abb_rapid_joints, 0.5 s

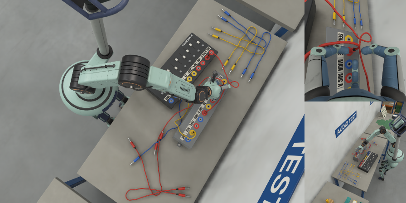R joints -24 31 100 95 25 -42, 551 371 997, 39 66 -64, 90 -41 13, 34, tips 0 -25 133, 21 12 133, -22 12 133. Torso joints 277. Base. Camera 418 -96 2143, -11 17 -98, 84 54 0
MoveAbsJ [-23.6,31.4,100.1,94.6,24.9,-41.6], vmax, fine, tool0;
g_MoveTo 34.0;
Set_thumb [0.0,-24.8,132.6];
Set_index [21.2,12.4,132.6];
Set_middle [-22.5,12.4,132.7];
Set_torso [276.6];
Set_base [0.0,0.0,0.0];

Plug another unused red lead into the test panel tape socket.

MoveAbsJ [-22.5,26.8,102.6,89.2,25.8,-36.5], vmax, fine, tool0;
g_MoveTo 30.7;
Set_thumb [0.0,-24.4,132.7];
Set_index [21.0,12.0,132.5];
Set_middle [-20.2,11.6,132.7];
Set_base [0.1,0.2,0.0];
